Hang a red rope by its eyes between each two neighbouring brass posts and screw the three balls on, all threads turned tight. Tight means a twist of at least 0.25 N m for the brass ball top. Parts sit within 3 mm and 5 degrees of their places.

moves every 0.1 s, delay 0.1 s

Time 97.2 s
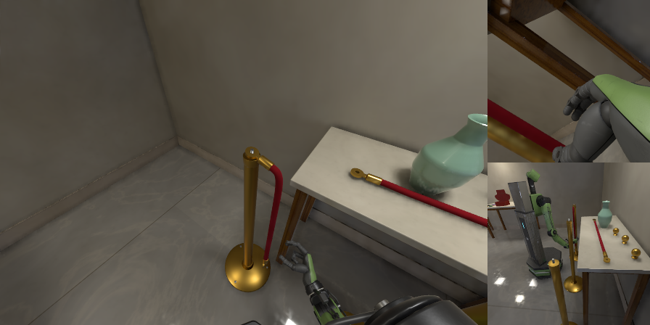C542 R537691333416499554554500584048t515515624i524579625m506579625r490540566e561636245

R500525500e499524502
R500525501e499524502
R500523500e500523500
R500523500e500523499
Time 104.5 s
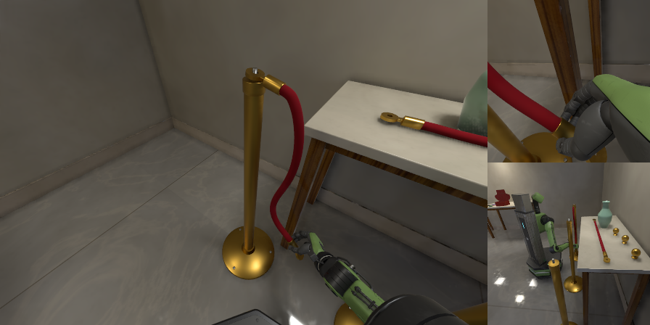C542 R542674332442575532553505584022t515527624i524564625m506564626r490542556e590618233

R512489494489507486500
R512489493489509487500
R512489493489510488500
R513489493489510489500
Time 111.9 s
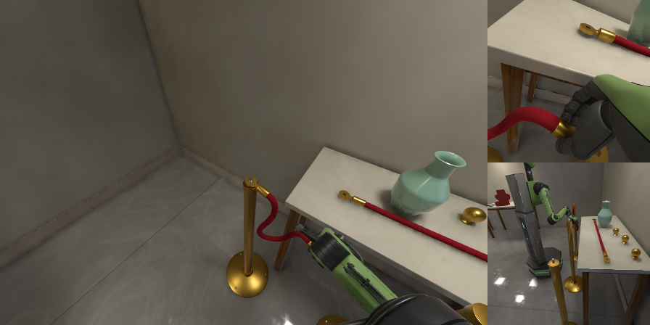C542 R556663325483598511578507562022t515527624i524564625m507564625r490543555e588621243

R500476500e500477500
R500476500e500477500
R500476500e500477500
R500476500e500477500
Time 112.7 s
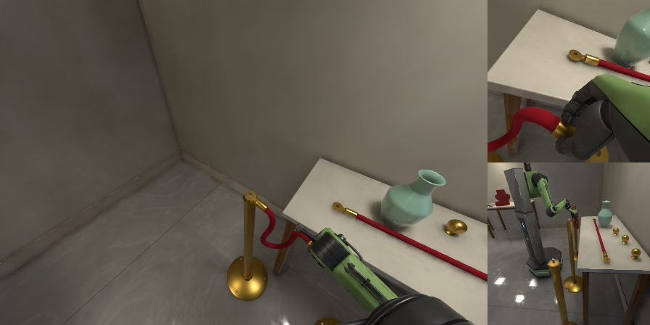C542 R556663325483598511578507562022t515527624i524564625m507564625r490543555e588620243

R500475500e500477500
R500475500e500477500
R500475500e500477500
R500476500e500477500
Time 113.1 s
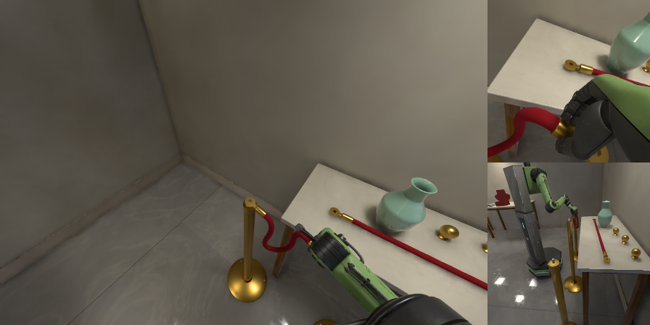C542 R556663325483598511578507562022t515527624i524564625m507564625r490543555e588621243

R499475499e500477500
R499475499e500477500
R500475500e500477500
R500476500e500477500
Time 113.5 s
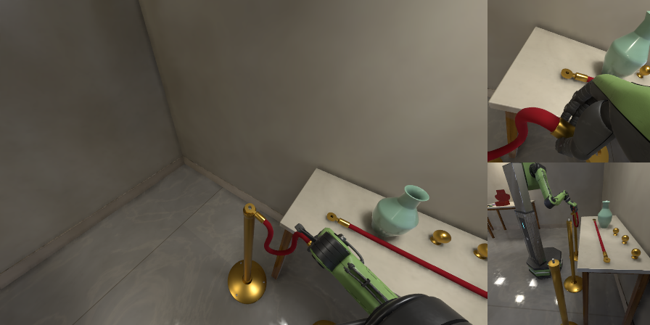C542 R556663325483598511578507562022t515527624i524564625m507564625r490543555e588620243

R500475500e500477500
R500475500e500477500
R500476500e500477500
R500476500e500477500
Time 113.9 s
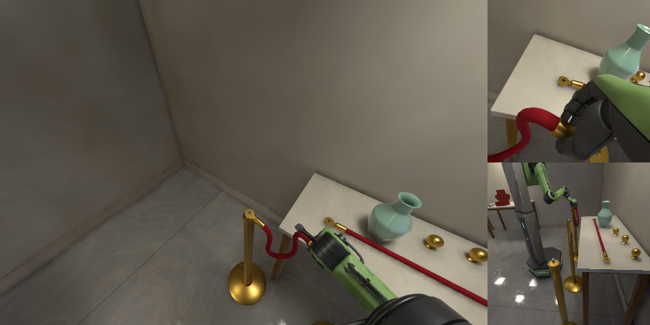C542 R556663325483598511578507562022t515527624i524564625m507564625r490543555e588620243

R500478499e500477499
R500481499e499478498
R500486500e499483499
R499490500e499489500
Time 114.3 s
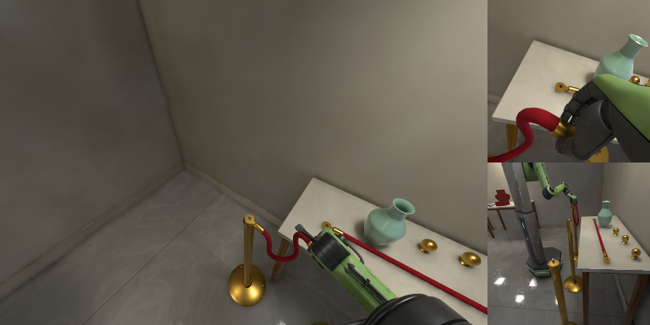C542 R556664325482598511578507562022t515527624i524564625m507564625r490543555e588621243

R499494500e499496500
hold
hold
hold
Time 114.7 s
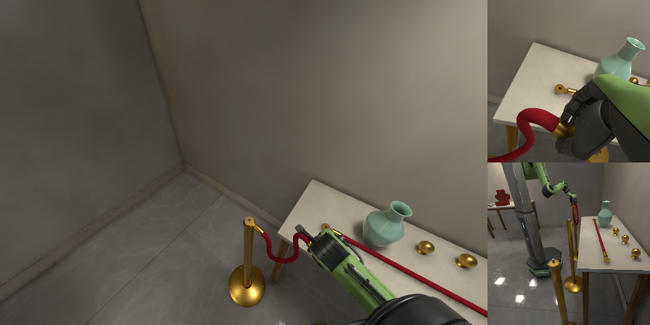C542 R556665325482598511578507562022t515527624i524564625m507564625r490543555e588621243

hold
B498500496
B494500486
B488500470
R501499497 B483501455
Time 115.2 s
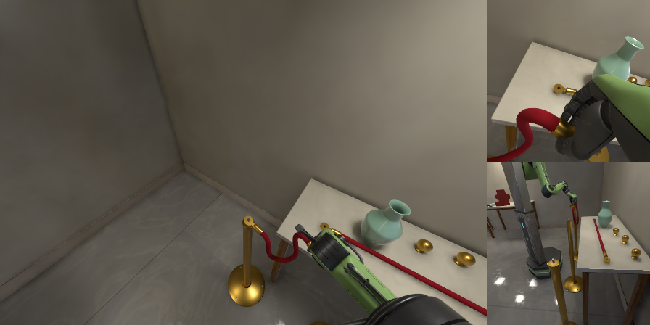C542 R557665325482598511578507562022t515527624i524564625m507564625r490543555e589621240

B478501442
B474502433
B471502427
R500499499 B470502424
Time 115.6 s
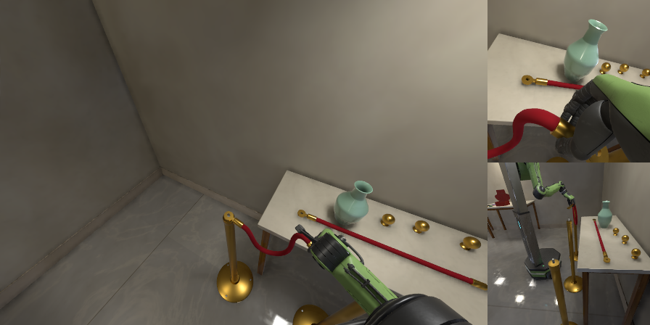C542 R556665325482598511578507562022t515527624i524564625m507564625r490543555e589621239

R500499499500501500500 B470502425
B471502427
B474502434
B477501443
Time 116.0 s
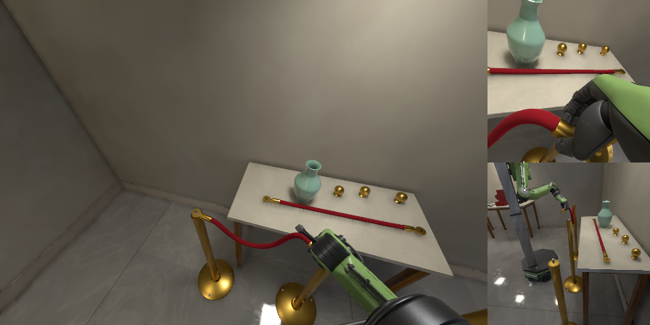C542 R557665325482598511579507561022t515527624i524564625m507564625r490543555e588621243

R498499501 B482501456
B488501470
B494500485
R498500502500499500500
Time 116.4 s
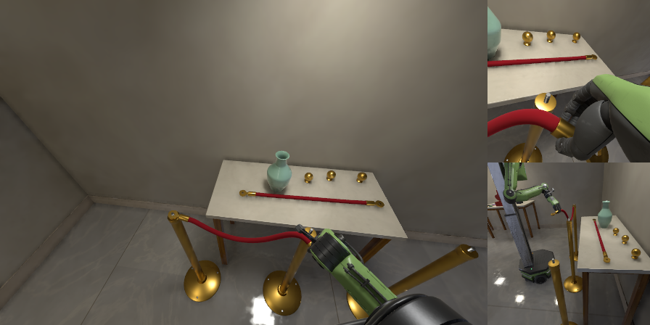C542 R556665325482598511579507561022t515527624i524564625m507564625r490543555e588621244

hold
hold
hold
hold
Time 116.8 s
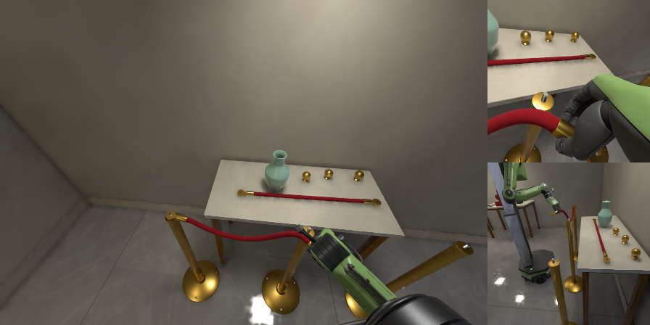C542 R556665325482598511578507562022t515527624i524564625m507564625r490543555e588621242

hold
hold
hold
hold
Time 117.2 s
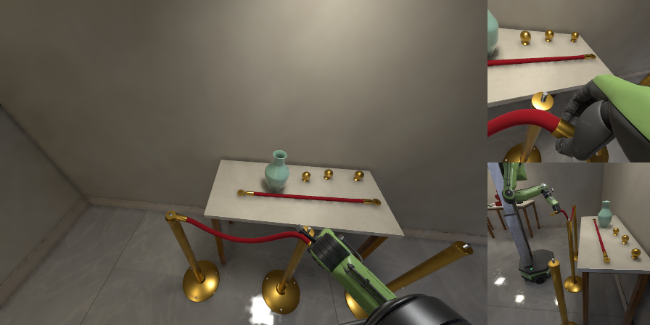C542 R556665325482598511578507562022t515527624i524564625m507564625r490543555e588621243

hold
hold
R498500509500497499500
R496501520499493497500
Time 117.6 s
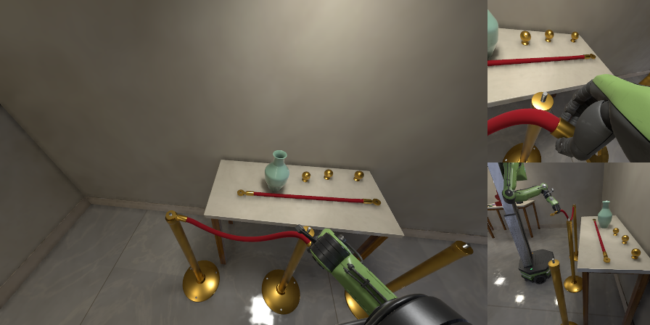C542 R556665325482598511578507562022t515527624i524564625m507564625r490543555e588621243

R494502530498490495500
R493502536498488494500
R493502541498486494500
R493502543497485493500
